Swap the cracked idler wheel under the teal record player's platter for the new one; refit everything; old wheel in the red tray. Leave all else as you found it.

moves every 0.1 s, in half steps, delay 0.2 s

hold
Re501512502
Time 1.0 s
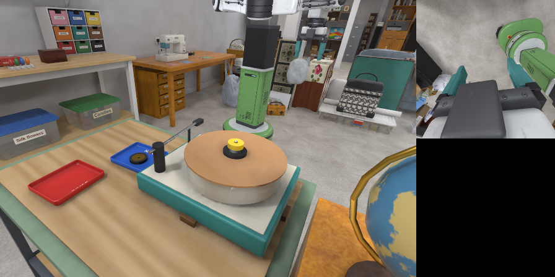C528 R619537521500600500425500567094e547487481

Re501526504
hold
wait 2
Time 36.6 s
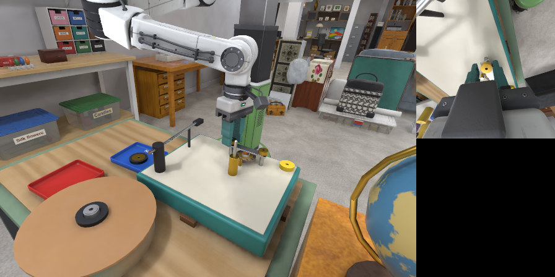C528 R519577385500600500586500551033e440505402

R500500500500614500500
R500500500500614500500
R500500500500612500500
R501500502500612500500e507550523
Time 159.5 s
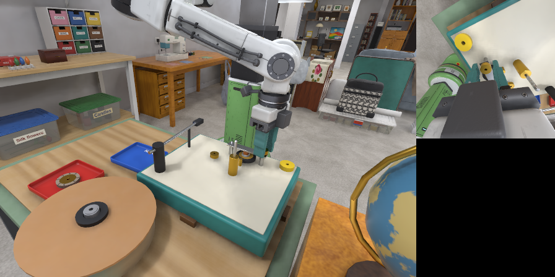C528 R539577372500600500414500450024e462491387

R500500500500614500500
R500500500500614500500e496520506
R500500500500614500500
R500500500500612500500
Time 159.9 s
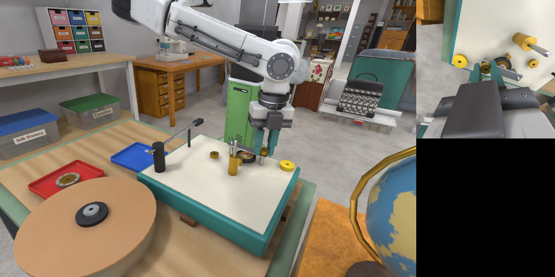C528 R539577372500600500404500529024e462494388

R500500500500612500500
R500500500500614500500
R500500500500614500500e494526508
R500500500500614500500
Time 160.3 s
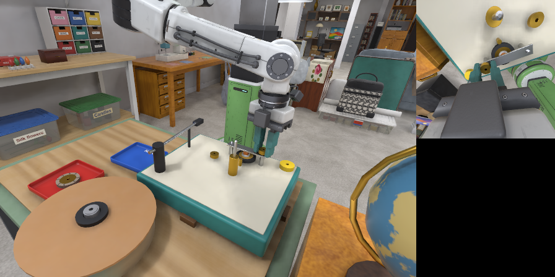C528 R539577372500600500447500585024e461497389

R500500500500614500500
R498500501500614500500
R498500501500612500500
R498500501500612500500
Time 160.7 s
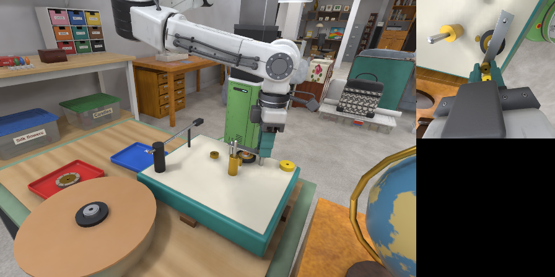C528 R539577372500600500526500597024e460502391

R500500500500614500500
R500500500500614500500e498534513
R500500500500614500500
R500500500500612500500
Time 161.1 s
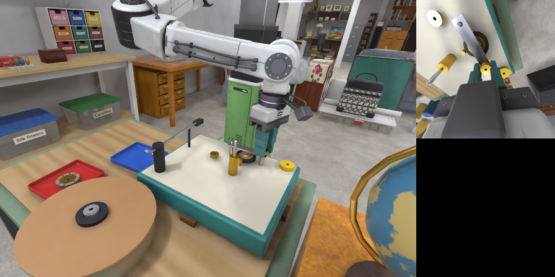C528 R539578372500600500588500547024e460508393

R500500500500612500500
R500500500500614500500
R500500500500614500500
R500500500500614500500
